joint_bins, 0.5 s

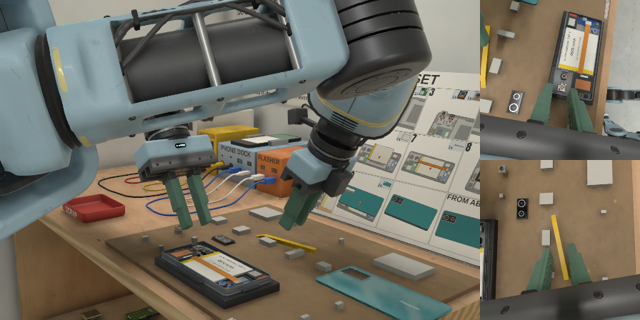R joints -41 141 58 81 133 -58 -65, 599 -201 853, -1 46 -89, 100 -1 -1, 22. L joints 112 11 -81 91 -86 67 -27, 473 -113 865, -12 -53 -84, -98 21 1, 22. Torso joints 331. Base. Camera -87 -682 1122, 74 64 -21, 65 -76 0

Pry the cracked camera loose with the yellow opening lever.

128 128 128 128 128 128 128 52 123 131 129 132 127 121 126 51 128 128 128 128
